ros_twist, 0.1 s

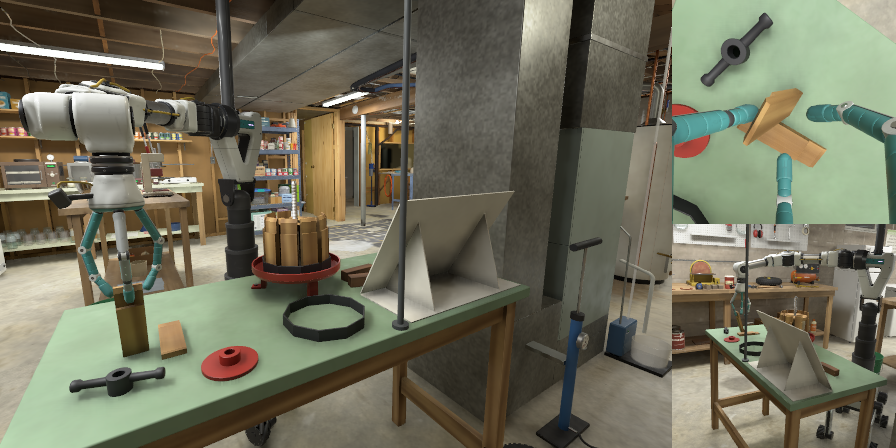R 463 -737 129, 1 0 -100, -88 48 -1, 51, tips 0 -33 200, 27 15 200, -28 17 199. Base. Camera 1052 -1045 342, -47 86 -18, 88 48 -1

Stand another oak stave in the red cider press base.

twist: {linear: {x: -0.031, y: 0.020, z: 0.034}, angular: {x: 0.00, y: 0.00, z: 0.00}}
gripper: {position: 0.047}
thumb: {thumb_x: 0.000, thumb_y: 0.000, thumb_z: 0.000}
index: {index_x: 0.000, index_y: 0.000, index_z: 0.000}
middle: {middle_x: 0.000, middle_y: 0.000, middle_z: 0.000}
cmd_vel: {linear: {x: 0.000, y: 0.000}, angular: {z: 0.00}}
